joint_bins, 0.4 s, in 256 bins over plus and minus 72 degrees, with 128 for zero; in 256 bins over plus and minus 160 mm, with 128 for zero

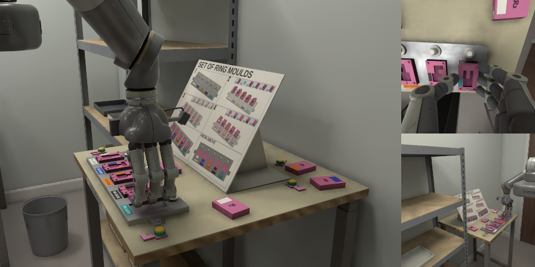R joints 91 84 53 138 84 -74 -16, 322 -155 52, 0 -4 -100, 0 -100 4, 40, tips 0 -32 176, 30 31 178, 0 31 178, -30 30 178. Torso joints 980. Base. Camera 95 -827 376, 45 85 -28, 89 -46 0

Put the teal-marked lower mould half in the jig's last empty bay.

128 129 127 127 127 129 128 41 128 128 128 128 128 128 128 128 128 128 128 128 129 128 128 128
